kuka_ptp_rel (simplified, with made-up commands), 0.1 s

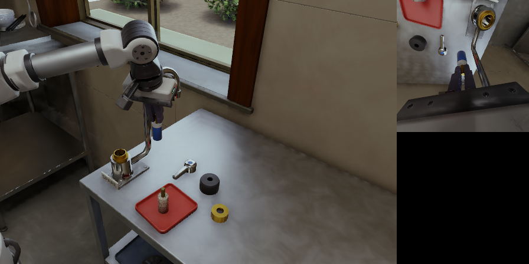R joints -82 105 70 109 85 94 120, 696 212 177, 27 16 -95, -50 87 0, 8. Torso joints 532. Base. Camera 306 -305 584, 60 56 -57, 71 -70 5

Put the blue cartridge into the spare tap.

PTP_REL {A1 -3.57, A2 -0.53, A3 -1.34, A4 2.69, A5 -0.62, A6 0.40, A7 -0.17}
GRIP(0.0)
